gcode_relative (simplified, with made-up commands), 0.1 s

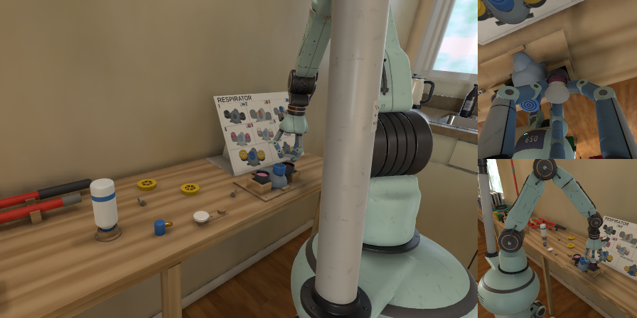R 331 -234 99, 0 1 -100, -75 -66 0, 36, tips 0 -26 146, 23 13 146, -23 13 146. Base. Camera -208 497 438, 68 -62 -38, -65 -76 8

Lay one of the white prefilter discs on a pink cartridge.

G91 G1 X0.1 Y0.1 Z-5.3 A0.0 B0.0 C0.0 S21.4
